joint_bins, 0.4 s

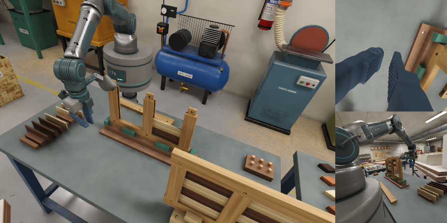R joints -18 58 61 4 65 -70, 686 230 962, -10 3 -99, -99 7 10, 14. Torso joints 255. Base. Camera 1137 716 1535, -74 -24 -63, -39 92 10

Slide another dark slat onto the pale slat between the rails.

152 134 135 122 113 105 39 128 128 128 128
